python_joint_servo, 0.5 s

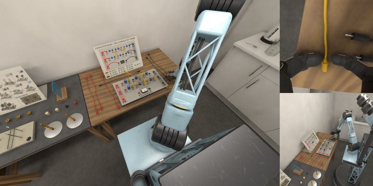R joints 46 34 -3 123 6 12 -73, 452 -445 4, 13 -15 -98, 94 33 7, 17, tips 0 -21 156, 30 125 157, 0 19 160, -30 125 157. Torso joints 510. Base. Camera 4 173 789, 51 -24 -83, -43 -90 0
arm.servo_j([0.806, 0.591, -0.048, 2.141, 0.107, 0.207, -1.272])
arm.gripper.move(0.017)
arm.move_thumb(0.000, -0.021, 0.156)
arm.move_index(0.030, 0.125, 0.157)
arm.move_middle(0.000, 0.019, 0.160)
arm.move_ring(-0.030, 0.125, 0.157)
torso.move(0.510)
base.move(0.000, 0.000, 0.000)

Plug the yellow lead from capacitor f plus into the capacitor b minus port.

arm.servo_j([0.809, 0.603, -0.044, 2.139, 0.108, 0.199, -1.273])
arm.gripper.move(0.009)
arm.move_thumb(0.000, -0.019, 0.155)
arm.move_index(0.030, 0.119, 0.162)
arm.move_middle(0.000, 0.010, 0.156)
arm.move_ring(-0.030, 0.119, 0.162)
